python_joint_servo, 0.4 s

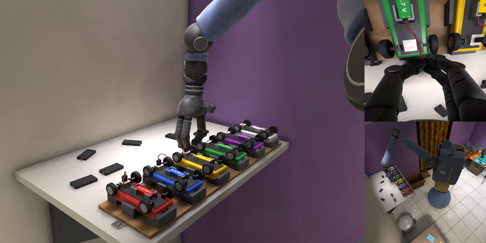R joints 16 126 -64 110 -37 26 52, 289 -843 833, 2 12 -99, 74 67 10, 0, tips 0 -10 176, 15 11 179, -15 5 176. Torso joints 586. Base. Camera 356 109 1231, -4 -95 -31, -100 3 3
arm.servo_j([0.281, 2.199, -1.111, 1.916, -0.652, 0.460, 0.908])
arm.gripper.move(0.000)
arm.move_thumb(0.000, -0.010, 0.176)
arm.move_index(0.015, 0.011, 0.179)
arm.move_middle(-0.015, 0.005, 0.176)
torso.move(0.586)
base.move(0.000, 0.000, 0.000)

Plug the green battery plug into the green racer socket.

arm.servo_j([0.283, 2.224, -1.094, 1.914, -0.667, 0.489, 0.905])
arm.move_thumb(0.000, -0.005, 0.174)
arm.move_index(0.015, 0.003, 0.176)
